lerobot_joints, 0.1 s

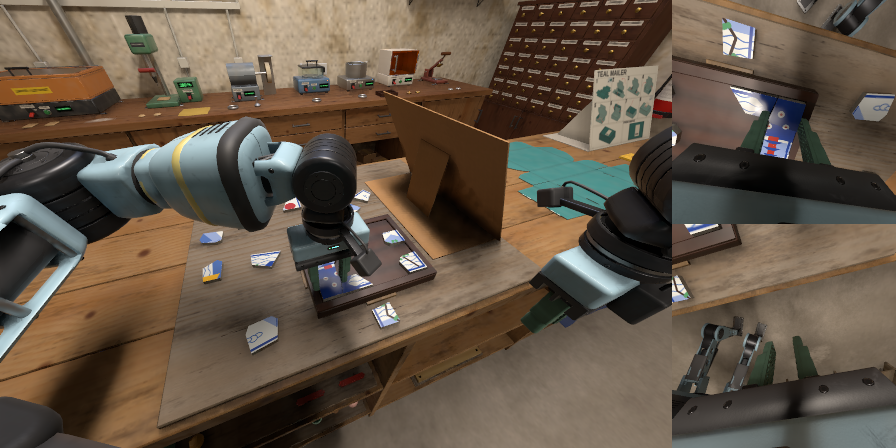R joints 135 55 -84 125 -76 99 42, 415 -230 103, 0 0 -100, 50 -87 0, 25. L joints 128 25 -86 109 95 -94 -66, 459 67 54, 1 1 -100, -50 87 0, 40. Torso joints 300. Base. Head 10 41. Camera 229 14 388, 74 13 -66, 17 -99 0
{"right_j1.pos": 134.7, "right_j2.pos": 54.9, "right_j3.pos": -83.6, "right_j4.pos": 125.3, "right_j5.pos": -76.0, "right_j6.pos": 99.0, "right_j7.pos": 41.9, "right_grip.pos": 23, "left_j1.pos": 127.9, "left_j2.pos": 25.1, "left_j3.pos": -86.3, "left_j4.pos": 108.7, "left_j5.pos": 94.6, "left_j6.pos": -94.4, "left_j7.pos": -66.4, "left_grip.pos": 37, "t1.pos": 299.8, "forward.pos": 0.0, "left.pos": 0.0, "turn_left.pos": 0.0, "pan.pos": 9.9, "tilt.pos": 41.3}

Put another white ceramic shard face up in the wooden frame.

{"right_j1.pos": 134.6, "right_j2.pos": 54.9, "right_j3.pos": -83.6, "right_j4.pos": 125.3, "right_j5.pos": -76.0, "right_j6.pos": 99.0, "right_j7.pos": 41.9, "right_grip.pos": 23, "left_j1.pos": 128.0, "left_j2.pos": 25.1, "left_j3.pos": -86.4, "left_j4.pos": 109.0, "left_j5.pos": 94.2, "left_j6.pos": -94.3, "left_j7.pos": -66.1, "left_grip.pos": 50, "t1.pos": 299.8, "forward.pos": 0.2, "left.pos": -0.1, "turn_left.pos": 0.0, "pan.pos": 9.9, "tilt.pos": 41.3}
